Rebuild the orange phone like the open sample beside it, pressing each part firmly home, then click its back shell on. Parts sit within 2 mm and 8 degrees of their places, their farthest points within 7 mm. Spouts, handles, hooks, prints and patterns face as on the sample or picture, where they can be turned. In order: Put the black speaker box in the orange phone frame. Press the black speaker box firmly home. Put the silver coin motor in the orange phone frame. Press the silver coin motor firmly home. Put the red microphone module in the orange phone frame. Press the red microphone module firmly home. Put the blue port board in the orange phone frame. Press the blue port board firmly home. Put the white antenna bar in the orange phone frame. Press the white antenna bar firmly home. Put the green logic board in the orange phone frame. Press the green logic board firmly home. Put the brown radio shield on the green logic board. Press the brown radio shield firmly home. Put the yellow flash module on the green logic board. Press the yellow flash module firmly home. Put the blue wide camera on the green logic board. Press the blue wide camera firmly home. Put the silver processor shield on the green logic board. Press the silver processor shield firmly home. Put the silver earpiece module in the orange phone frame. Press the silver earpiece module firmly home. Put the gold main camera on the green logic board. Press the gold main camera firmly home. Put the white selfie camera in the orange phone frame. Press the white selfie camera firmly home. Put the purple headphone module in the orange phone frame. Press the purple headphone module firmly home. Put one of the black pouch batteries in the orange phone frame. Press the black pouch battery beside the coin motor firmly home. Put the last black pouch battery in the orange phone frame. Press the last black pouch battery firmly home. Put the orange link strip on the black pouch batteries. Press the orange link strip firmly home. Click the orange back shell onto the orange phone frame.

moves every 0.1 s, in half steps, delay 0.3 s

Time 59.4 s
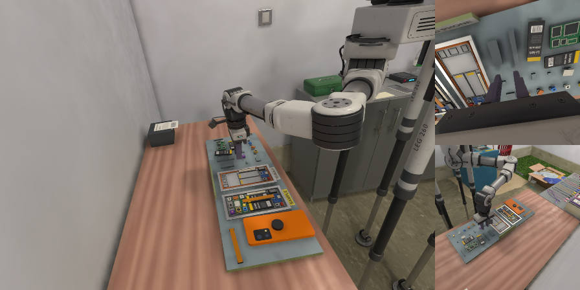C532 R503625430500600500487500599026e549557351

R463502592
R468502584
R475502564
R482504543
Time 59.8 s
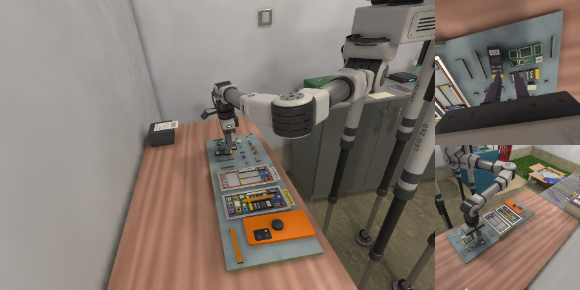C532 R495625450500600500486500599026e533558368

R491504522
hold
hold
hold
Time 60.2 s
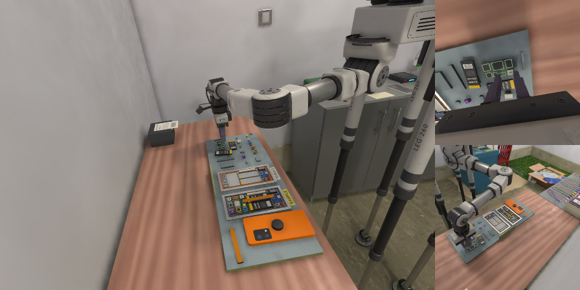C532 R490626464500600500486500599026e525558380

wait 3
R500506500500502500500
R500512500500506500500
R500516500
R500514500
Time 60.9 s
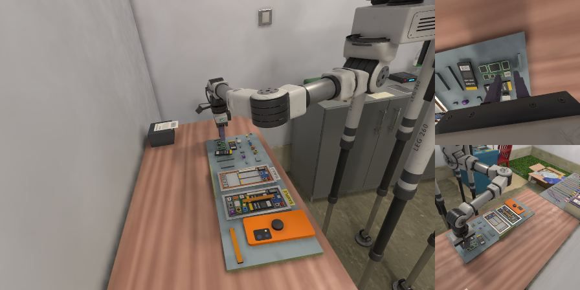C532 R490626465500600500486500599026e524559381

R500512500
R500508500
hold
hold
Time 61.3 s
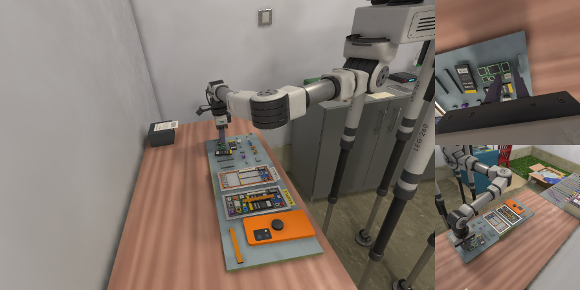C532 R490629465500600500489500599026e524560381

R500500500500500500484
hold
hold
hold
hold
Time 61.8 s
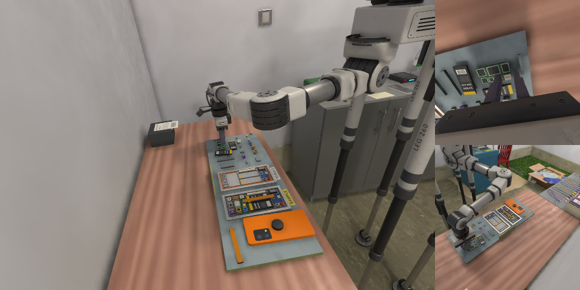C532 R490630465500600500489500599026e524560381

hold
R500500500500500500496
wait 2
R500498500
R500492500
R500484498
R501480492
R504482475
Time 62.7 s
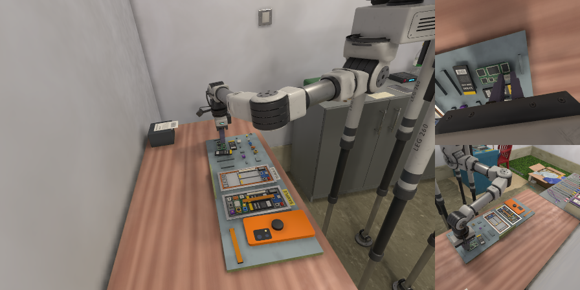C532 R490630465500600500489500599013e524560381

R508486456e519498461
R513492434
R514498417
R514500405
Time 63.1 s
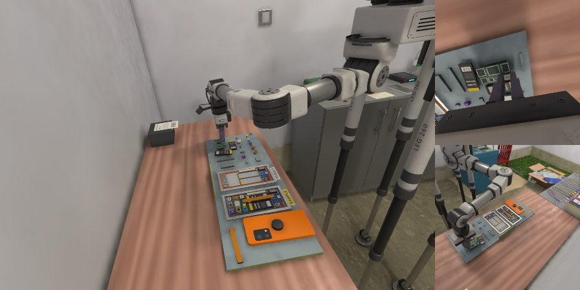C532 R490626463500600500489500599013e525558379

R518502400
R518500400
R518500400498502498500
R518500400
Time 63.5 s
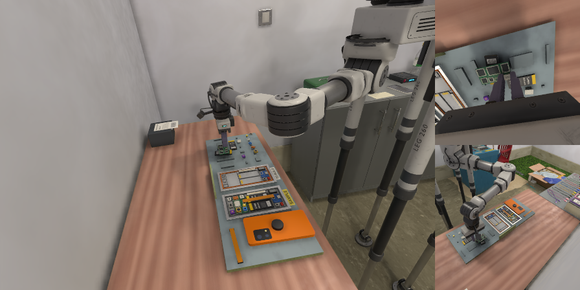C532 R492625447499600500489499599013e534558366

R516500403500502500500
R515500409e569502449
R515502419
R509506440
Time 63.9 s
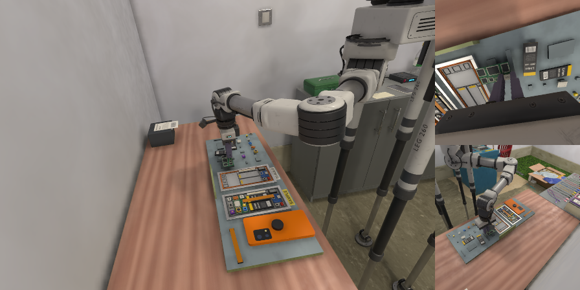C532 R496625427500600500490500599013e547556352

R506510461
R503510481
R501508492
hold
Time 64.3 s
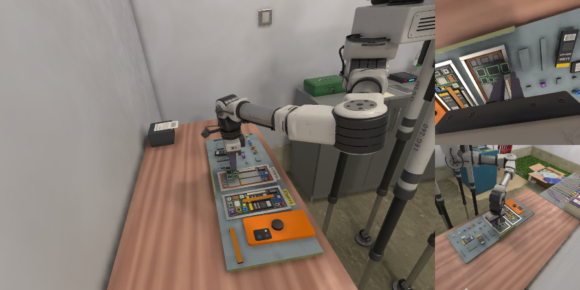C532 R499626410500600500490500600013e560556344

hold
hold
hold
hold
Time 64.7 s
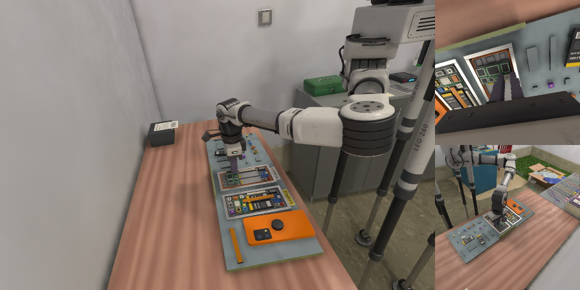C532 R499627408500600500490500600013e562557343

R500506500500498500500
R500510500500494500500
R500512500
R500510500
R500510502
R500508502
hold
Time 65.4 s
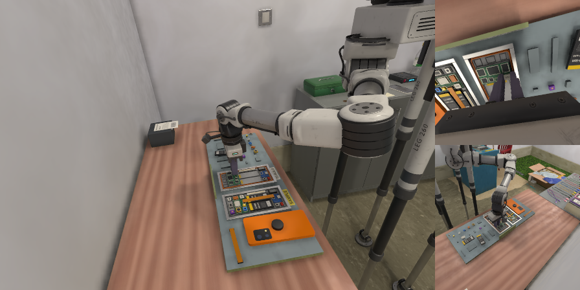C532 R499629408500600500488500599013e562558343

R500500500500500500510
R500500500500500500505
hold
hold
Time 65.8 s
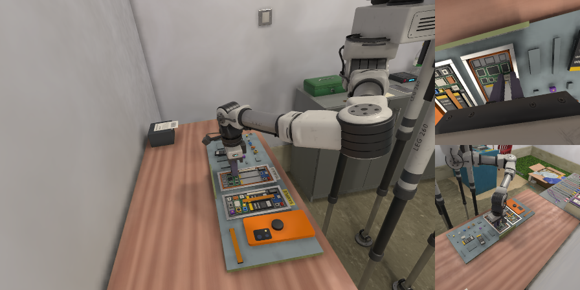C532 R499630408500600500488500599013e562558343

hold
hold
hold
hold
hold
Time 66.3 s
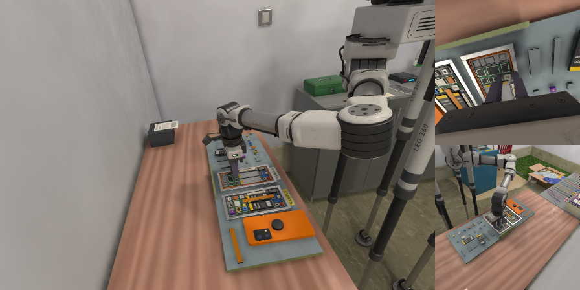C532 R499630408500600500488500599023e562558343

hold
R500494500
R500490498500500500482
R496492486
R492496475
R491498467
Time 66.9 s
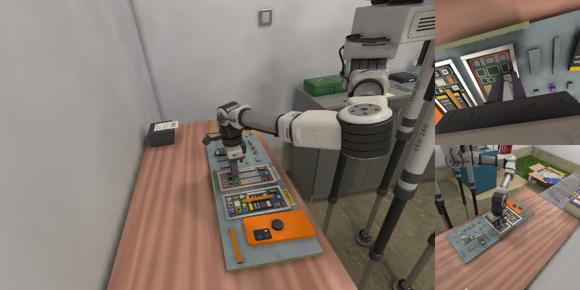C532 R499630408500600500488500599018e562558343

R491500467
R495508479
R497518492
R500526500
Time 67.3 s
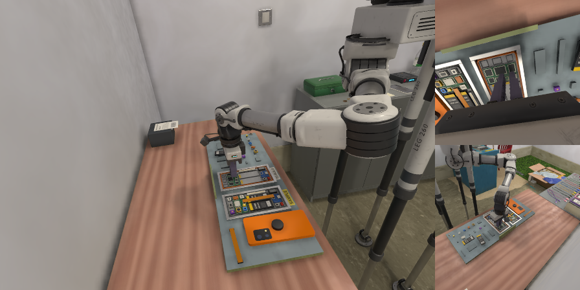C532 R498629404500600500488500599003e564557342

R500528502
R500534502
R502542500
R498504500500500500510
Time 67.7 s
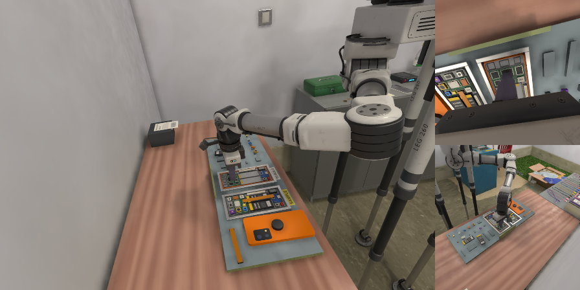C532 R497631401499600500488500599000e565558342

R496504501500500500505
hold
R498504500
hold
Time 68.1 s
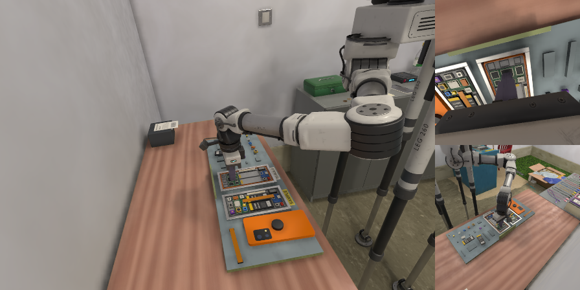C532 R497631401499600500488500599000e564558342

hold
R500498502
R500494502500500500524
R500490502
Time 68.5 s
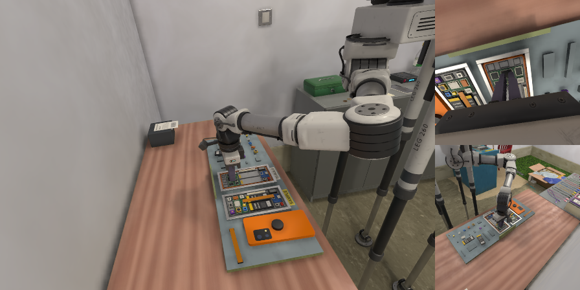C532 R496631401499600500487500599000e564558342

R503488504
R508486515500506500500
R516484530500512500500
R528484557500520500500
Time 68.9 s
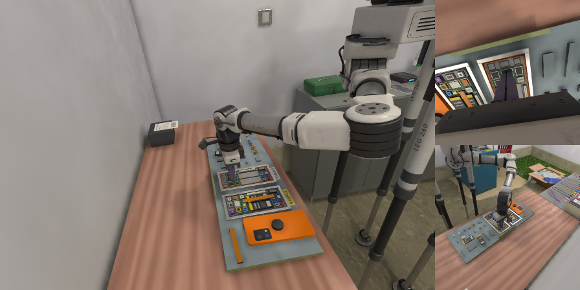C532 R496630401499600500488500599008e564557342

R539488577500526500500
R548494592500530500500
R551500598500532500500
R551502600500532500500
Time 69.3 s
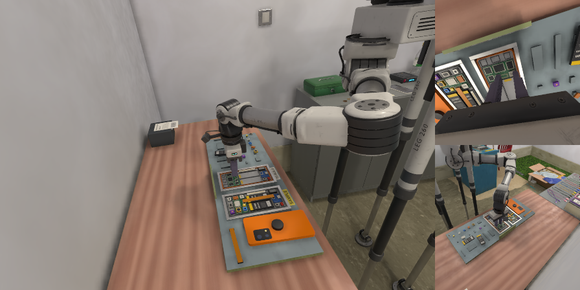C532 R500627407499600500495500600024e563556342

R551500598500532498500
R550500596500532498500
R547500590500530500500e440510547
R539504571502524500500
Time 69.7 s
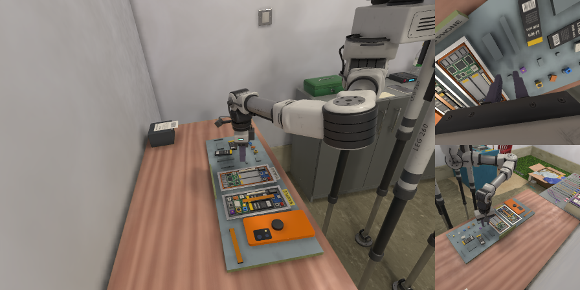C532 R509626424499600500514500599024e554555348

R528506551502518500500
R514506526
R506504511500504500500
hold
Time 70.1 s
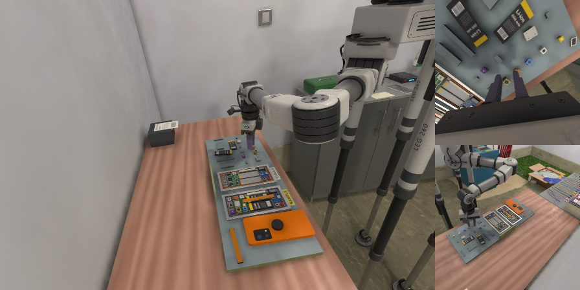C532 R520626444499600499537501593024e543556357

hold
hold
hold
hold
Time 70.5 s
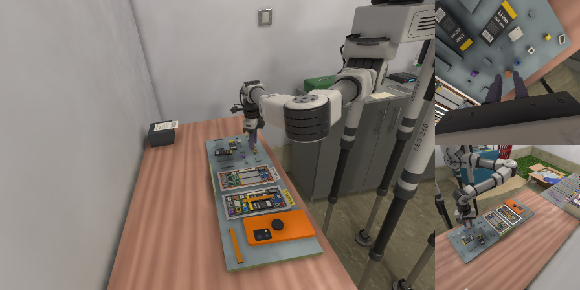C532 R522627447499600500541501591024e540557359

R500506502500504498500
R500510502500506498500
R500512502
R500512500
R500512500
R500510500
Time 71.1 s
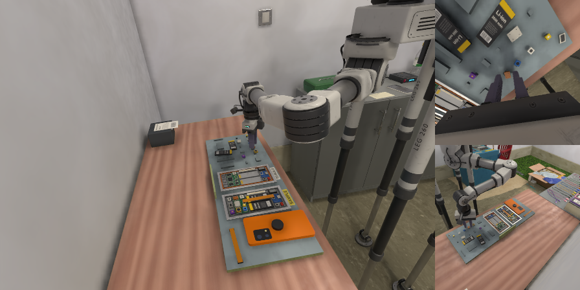C532 R522628448500600500544500590024e540558360

hold
hold
R500500500500500500485
hold
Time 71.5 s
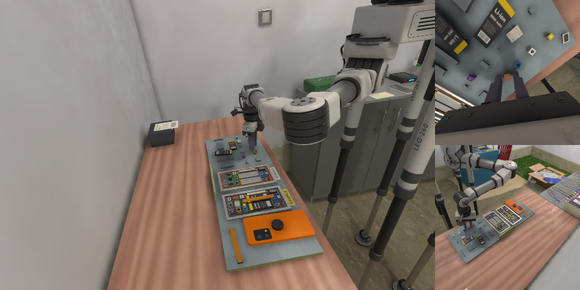C532 R522631448500600500544500590024e540559360

hold
hold
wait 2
R500500500500500500497
hold
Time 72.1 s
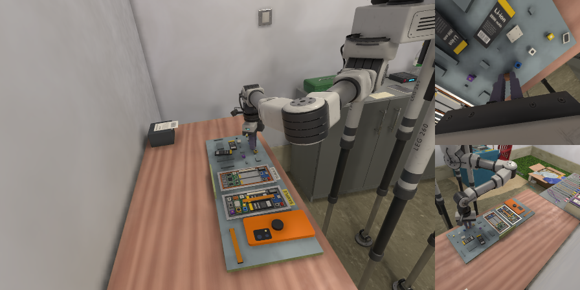C532 R522631448500600500544500590011e540559360

hold
R500496500
R498492498
R495484495500498500500
R490480487500494500500
R479484467500488500500
R464490445500480500500
R450494422500470500500
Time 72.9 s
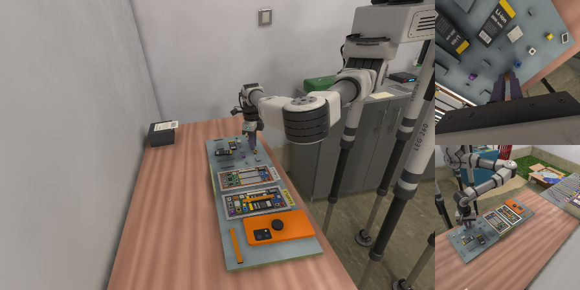C532 R521629447500600500543500590011e540558359

R443498411500466500500
R440500406500464500500
R438500406500464500500
R438500408500464500500e537508474
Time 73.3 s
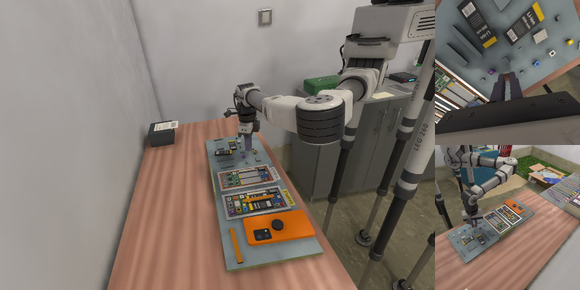C532 R514626437500600500531500595011e547556353

R443502413500468500500
R455506428500474500500
R466510448498480502500
R482510472498488500500
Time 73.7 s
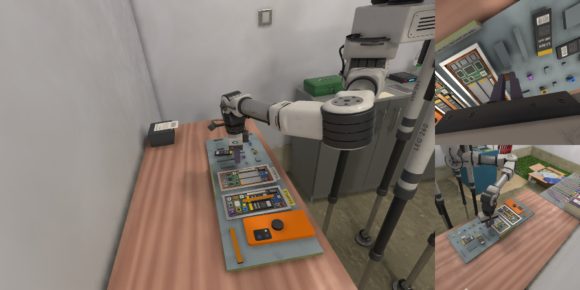C532 R502626418501600500506500600011e556556346

R492508489
R498504498500500500500
hold
hold
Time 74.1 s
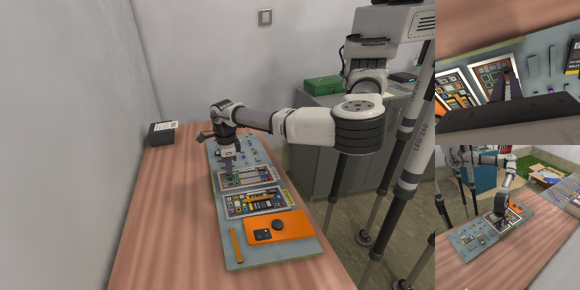C532 R494628407500600500491500600011e559557345

hold
hold
R500502500500496500500
R498506502500492502500
R498510502
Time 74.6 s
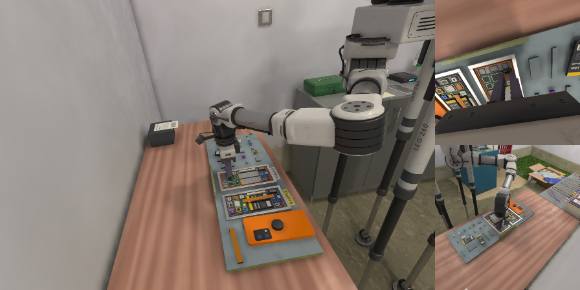C532 R494629407501600500491500600011e559557345

R500510502
R500508500
R500506500500500500505
R500504500
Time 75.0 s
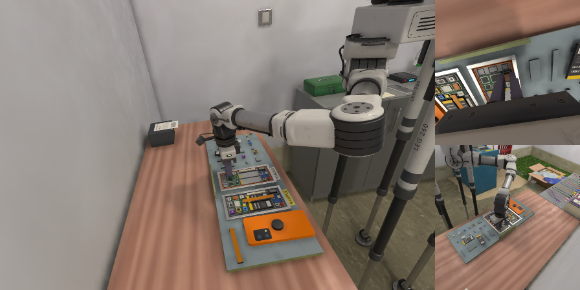C532 R494630407500600500487500599011e559558345

hold
hold
hold
hold
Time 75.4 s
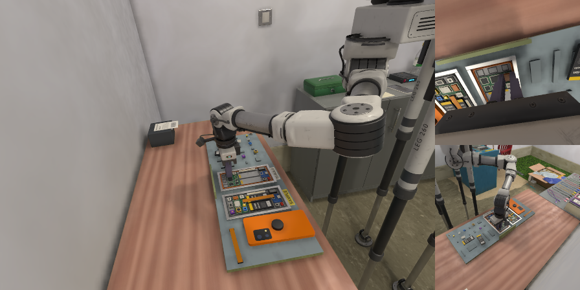C532 R494631407500600500487500599011e559558345

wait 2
R500494502500500500500
R500488502
R500488502
R500494500
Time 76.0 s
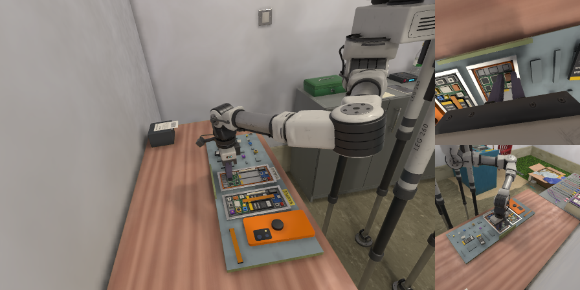C532 R494631407500600500487500599015e559558345

hold
R500498500500500500484
hold
R500500500
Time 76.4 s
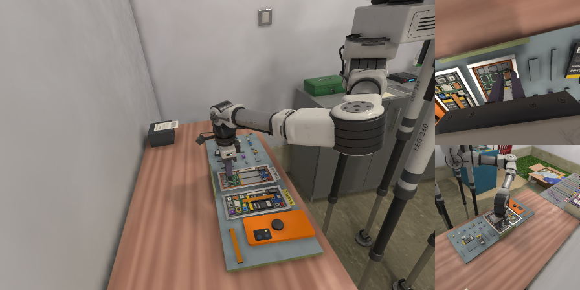C532 R494629407500600500487500599016e559557345

hold
hold
hold
hold
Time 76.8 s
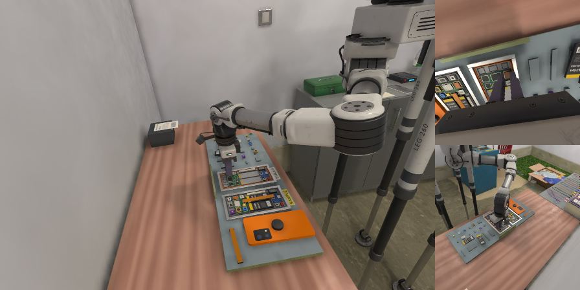C532 R494629407500600500487500599005e559557345

R500506500
R500514500
R500522500
R500526500
R500536500
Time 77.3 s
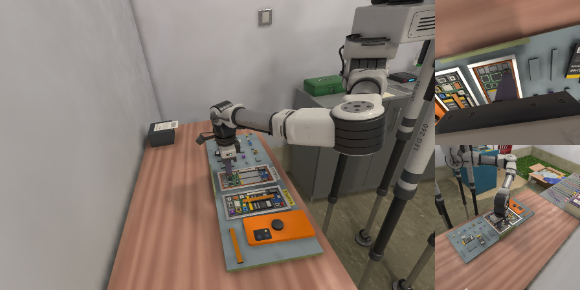C532 R494629407500600500487500599000e559557345

R500542500
R500542500
hold
hold
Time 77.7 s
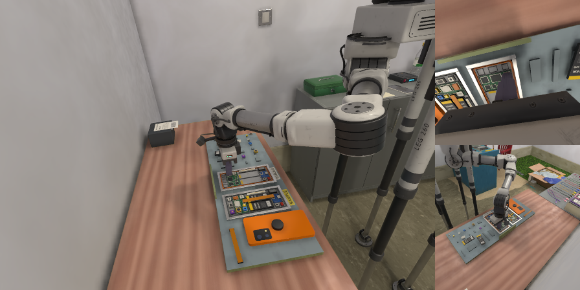C532 R494630407499600500487500599000e559558345

R500520500
R500500500500500498520
R500494500
R500488502
R503482508
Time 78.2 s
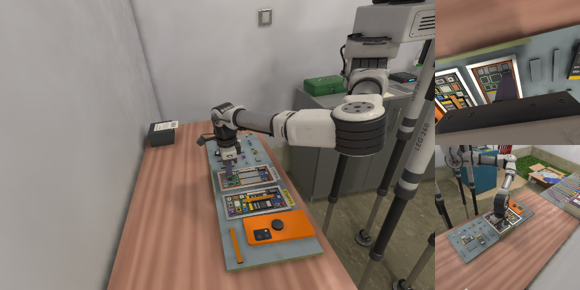C532 R494630407499600500487500599000e559558345

R505480518
R511484535
R518488552
R524494571
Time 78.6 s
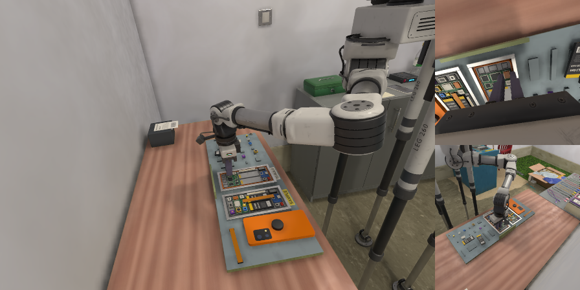C532 R494628408500600500487500599020e559557345

R529498587
R532502594
R534502598e445510540
R535500600502498500500e444512547
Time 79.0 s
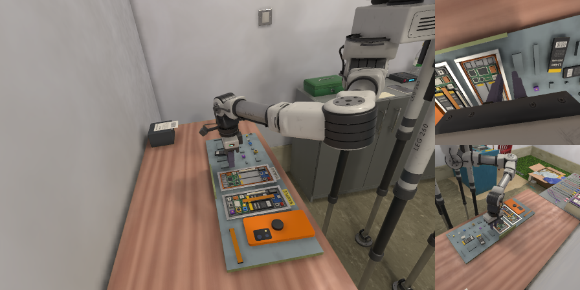C532 R498625417499600500487500599020e554555347

R535500600e441510553
R534500598e442508561
R534500598500500500500e441506565
R532500598e442506571
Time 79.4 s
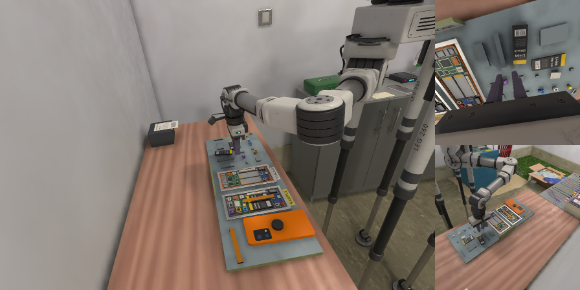C532 R505626437500600500487500599020e544557356

R532502594e446510575
R528500581
R524500567
R517504548
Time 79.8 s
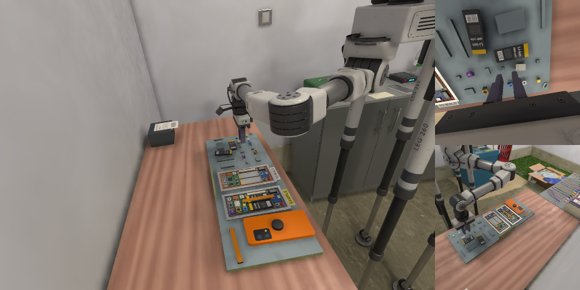C532 R511626455499600500486500599020e532558369

R511504531
R504506516500498500500
hold
hold
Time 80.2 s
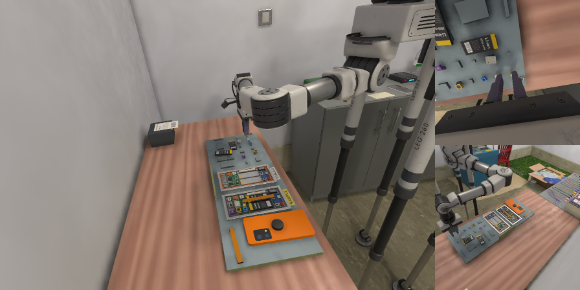C532 R517626471500600500486500599020e524559381

hold
hold
hold
hold
R502506500
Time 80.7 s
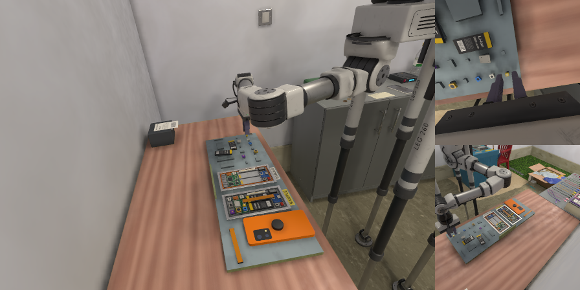C532 R518626473500600500485500599020e523559383

R504512497500502500500
R504516497
R502514498
R500512500
R498508500
hold
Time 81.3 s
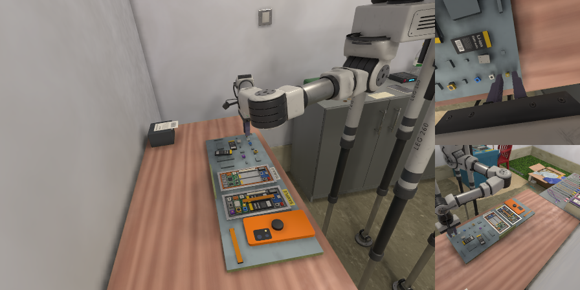C532 R518628473500600500486500599020e523560383

R500502500
R500500500500500500487
hold
hold
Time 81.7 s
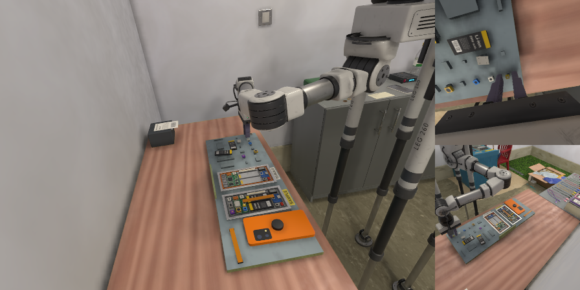C532 R518630473500600500486500599020e523561383

hold
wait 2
R500500500500500500497
hold
hold
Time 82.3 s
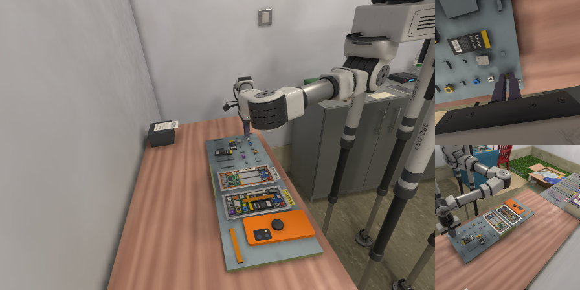C532 R518630473500600500486500599007e523561383

R500496500
R500492500
R500484498
R499480492
R497482480
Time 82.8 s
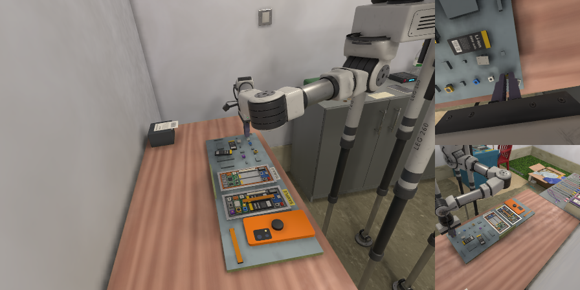C532 R518630473500600500486500599007e523561383

R493488467
R488494447
R484498430
R479500412
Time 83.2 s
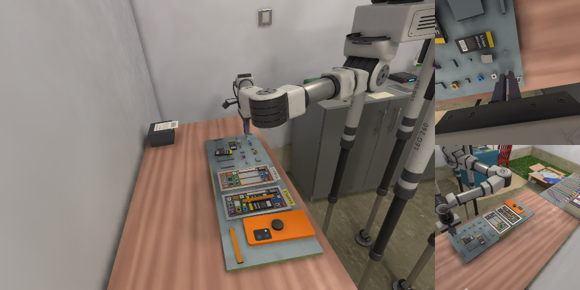C532 R518627471500600500486500599007e524559381

R477500400500498500500
R477500394e569498419
R477500394e570498427
R477500394e571498435
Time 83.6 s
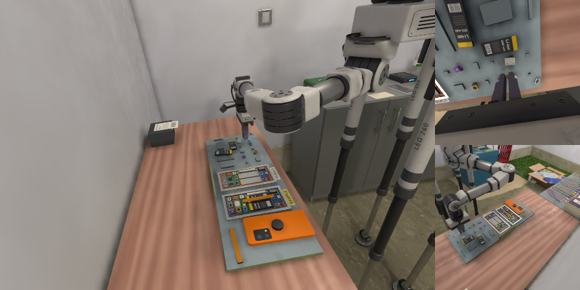C532 R514626458500600500486500599007e532557369

R475498395
R477502394
R477500394500498498500
R477500396
